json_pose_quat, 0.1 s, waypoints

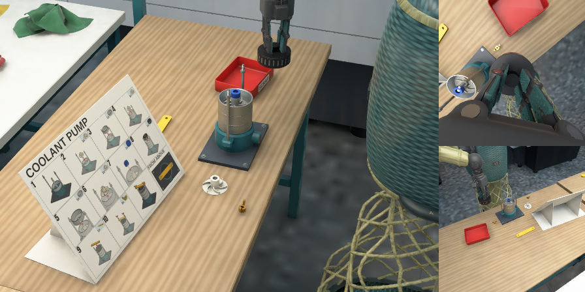R 484 -227 240, -1 0 -100, -86 -50 0, 25. Camera 123 1357 1131, 25 -75 -61, -95 -31 0
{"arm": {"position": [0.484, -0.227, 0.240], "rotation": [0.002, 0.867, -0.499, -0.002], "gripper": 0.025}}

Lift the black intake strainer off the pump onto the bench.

{"arm": {"position": [0.482, -0.230, 0.163], "rotation": [0.004, 0.865, -0.502, 0.002], "gripper": 0.000}}
